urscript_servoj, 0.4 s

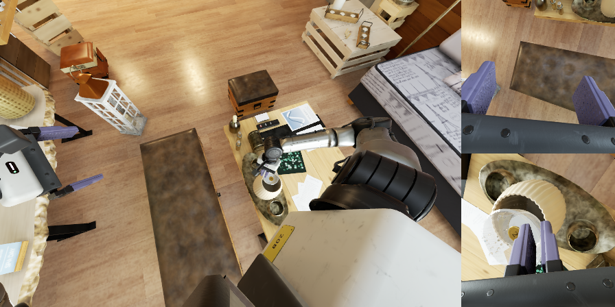R joints -17 60 -30 122 62 -70 119, 192 -296 278, -24 32 -92, 97 16 -20, 10. L joints 65 30 -37 110 90 -92 130, 496 80 738, 9 -67 -73, -84 35 -42, 94. Torso joints 307. Camera 197 -42 1030, 24 -27 -93, -75 -66 0
servoj([-0.3014, 1.0396, -0.5171, 2.1208, 1.0802, -1.2290, 2.0730]) # right
rq_move(227) # right
servoj([1.1380, 0.5200, -0.6529, 1.9267, 1.5741, -1.5977, 2.2640]) # left
rq_move(0) # left
set_torso([0.307])

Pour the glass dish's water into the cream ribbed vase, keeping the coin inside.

servoj([-0.2286, 1.0668, -0.4238, 1.9654, 1.2772, -1.2716, 2.1081]) # right
rq_move(255) # right
servoj([1.1381, 0.5202, -0.6525, 1.9259, 1.5745, -1.5976, 2.2631]) # left
